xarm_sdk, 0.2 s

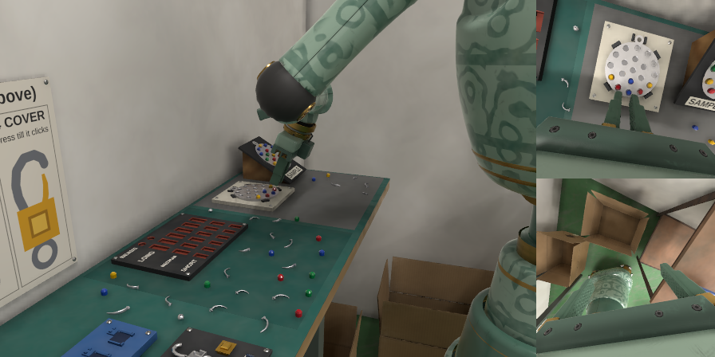R 479 -267 153, 0 0 -100, 0 -100 0, 110. L 400 395 57, 23 31 -92, 81 -59 0, 14. Base. Camera -585 639 392, 93 -21 -31, -22 -97 -1
right.set_servo_cartesian([479.2, -267.4, 153.3, -180.0, 0.0, 0.0])
right.set_gripper_position(850)
left.set_servo_cartesian([399.8, 395.0, 57.2, 179.7, -22.4, 54.2])
left.set_gripper_position(108)
base.move(0.0, 0.0, 0.0)

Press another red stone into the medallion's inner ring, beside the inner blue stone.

right.set_servo_cartesian([479.0, -267.4, 153.1, -180.0, 0.0, 0.0])
left.set_servo_cartesian([351.8, 389.8, 57.8, 179.9, -22.1, 54.2])
base.move(-0.1, 0.0, 0.0)
